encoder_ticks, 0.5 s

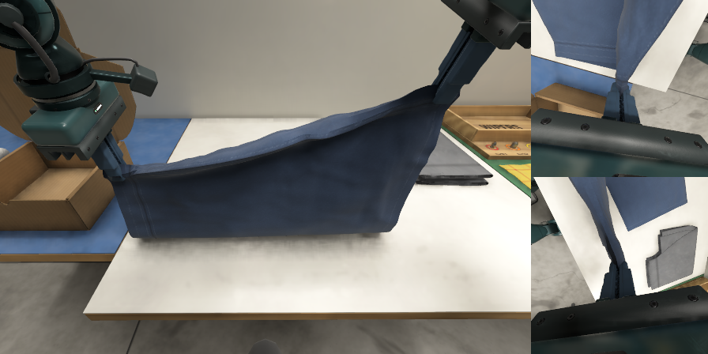R joints 147 47 -109 104 -60 96 -36, 406 -213 1091, 26 0 -96, 96 0 26, 2. L joints 140 51 -120 116 -67 84 -34, 409 223 970, 17 1 -99, -99 0 -17, 3. Torso joints 245. Base. Head 0 38. Camera 116 0 1186, 79 0 -61, 0 -100 0
3718,2583,807,3234,1360,3135,1638,2,3639,2633,687,3362,1284,2998,1663,3,245,0,0,2048,2048,2479

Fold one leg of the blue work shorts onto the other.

3761,2613,810,3300,1391,3145,1677,3,3671,2670,696,3439,1294,3013,1707,1,245,32,0,2048,2048,2481
